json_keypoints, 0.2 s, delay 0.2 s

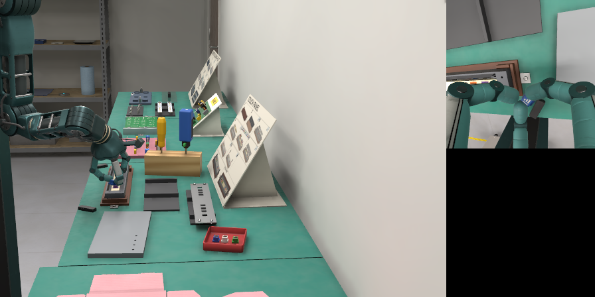R 326 63 87, 3 29 -96, -26 -92 -28, 12, tips 0 -11 134, 14 8 137, -13 8 137. Base. Camera 1130 -1434 638, -30 92 -26, 95 31 1
{"arm": {"points": [321.7, 28.3, 201.6, 329.9, 77.4, 91.3, 321.4, 48.0, 82.2], "thumb": [0.0, -11.2, 133.7], "index": [13.8, 8.0, 137.0], "middle": [-13.5, 7.8, 137.3]}, "base": [0.0, 0.0, 0.000]}

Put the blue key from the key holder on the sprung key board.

{"arm": {"points": [290.4, 114.7, 188.1, 271.6, 172.9, 84.4, 275.5, 155.3, 75.8], "thumb": [0.0, -11.9, 133.8], "index": [6.5, 3.8, 131.9], "middle": [-5.5, 3.8, 132.0]}, "base": [0.1, 0.0, 0.000]}
